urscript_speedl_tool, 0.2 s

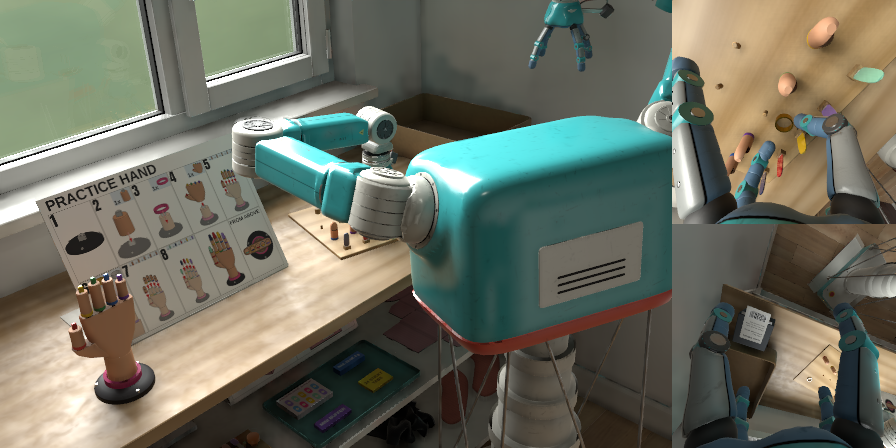R 467 469 1643, 0 100 0, -94 0 -35, 126, tips 0 -73 123, 72 0 123, 0 72 123, -72 0 123. L 45 753 1484, -1 100 0, 95 1 32, 34, tips 0 24 123, 96 0 108, 0 -23 123, -96 0 109. Base. Camera 797, -3 46 89, 100 7 0

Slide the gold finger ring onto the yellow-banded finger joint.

speedl(in_tool([0.000, 0.000, 0.000, 0.00, 0.00, 0.00]), a=5) # right
rq_move(0) # right
set_thumb([0.000, 0.000, 0.000]) # right
set_index([0.000, 0.000, 0.000]) # right
set_middle([0.000, 0.000, 0.000]) # right
set_ring([0.000, 0.000, 0.000]) # right
speedl(in_tool([0.001, -0.002, 0.024, 0.00, 0.00, 0.00]), a=5) # left
rq_move(187) # left
set_thumb([0.000, 0.000, 0.000]) # left
set_index([0.000, 0.000, 0.000]) # left
set_middle([0.000, 0.000, 0.000]) # left
set_ring([0.000, 0.000, 0.000]) # left
set_base([0.000, 0.000, 0.00])
